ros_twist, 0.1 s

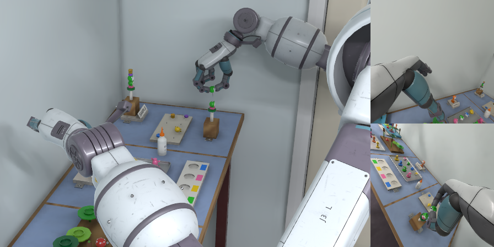R 608 -471 958, 1 0 -100, 77 64 0, 6, tips 25 38 132, 27 74 135, 9 56 78. L 634 252 1129, 27 -72 -63, -95 -10 -29, 119, tips 21 13 152, 30 -130 154, 6 -130 154. Base. Camera -76 1231 1762, 37 -81 -45, -91 -42 2

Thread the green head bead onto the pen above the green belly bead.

right_twist: {linear: {x: 0.000, y: 0.001, z: 0.016}, angular: {x: 0.00, y: 0.00, z: 0.00}}
right_gripper: {position: 0.000}
right_thumb: {thumb_x: 0.000, thumb_y: 0.000, thumb_z: 0.000}
right_index: {index_x: 0.000, index_y: 0.000, index_z: 0.000}
right_middle: {middle_x: 0.000, middle_y: 0.000, middle_z: 0.000}
left_twist: {linear: {x: 0.000, y: 0.000, z: 0.000}, angular: {x: 0.00, y: 0.00, z: 0.00}}
left_gripper: {position: 0.119}
left_thumb: {thumb_x: 0.000, thumb_y: 0.000, thumb_z: 0.000}
left_index: {index_x: 0.000, index_y: 0.000, index_z: 0.000}
left_middle: {middle_x: 0.000, middle_y: 0.000, middle_z: 0.000}
cmd_vel: {linear: {x: 0.000, y: 0.000}, angular: {z: 0.00}}
